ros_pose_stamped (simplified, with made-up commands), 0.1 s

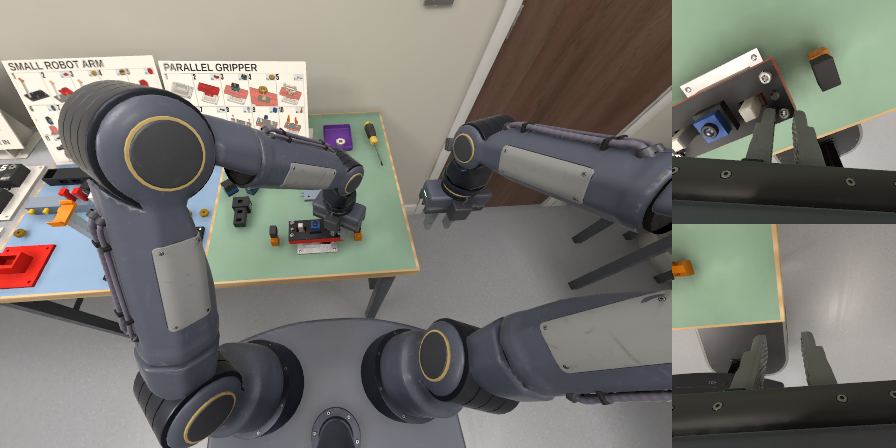R 337 -249 172, 0 0 -100, 0 -100 0, 32. L 382 -37 78, 0 0 -100, -49 -87 0, 16. Base. Head -4 58. Camera 41 -6 670, 53 -4 -85, -7 -100 0
right_pose: {position: {x: 0.3370, y: -0.2487, z: 0.1722}, orientation: {x: 1.000, y: 0.001, z: 0.001, w: 0.001}}
right_gripper: {position: 0.0317}
left_pose: {position: {x: 0.3817, y: -0.0371, z: 0.0782}, orientation: {x: 0.967, y: -0.256, z: 0.002, w: 0.000}}
left_gripper: {position: 0.0161}
base: {forward: 0.0000, left: 0.0000, turn_left: 0.000}
head: {pan: -0.071, tilt: 1.014}

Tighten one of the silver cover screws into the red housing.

right_pose: {position: {x: 0.3371, y: -0.2486, z: 0.1721}, orientation: {x: 1.000, y: 0.001, z: 0.002, w: 0.002}}
left_pose: {position: {x: 0.3804, y: -0.0396, z: 0.0776}, orientation: {x: 1.000, y: -0.006, z: 0.001, w: -0.001}}
